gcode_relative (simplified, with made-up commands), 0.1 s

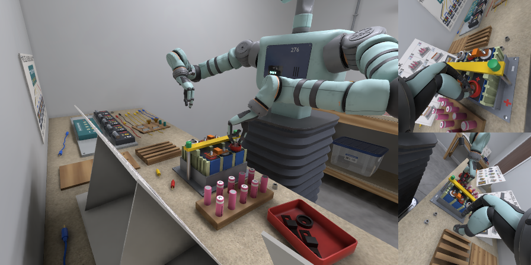R 391 -214 206, 0 0 -100, 17 99 0, 15, tips 13 20 104, 13 58 105, 5 36 62. L 369 51 126, 0 0 -100, -82 58 0, 1, tips 13 -29 104, 14 -50 105, 5 -37 60. Base. Camera 832 476 378, -55 -76 -34, -81 58 2

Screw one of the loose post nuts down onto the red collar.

T1 G91 G1 X0.0 Y0.4 Z0.1 A0.0 B0.0 C0.0 S14.6
T2 G91 G1 X-0.3 Y0.2 Z-0.4 A0.1 B0.1 C-11.7 S0.0
T2 M100 (middle) 0.0 -0.1 -1.2
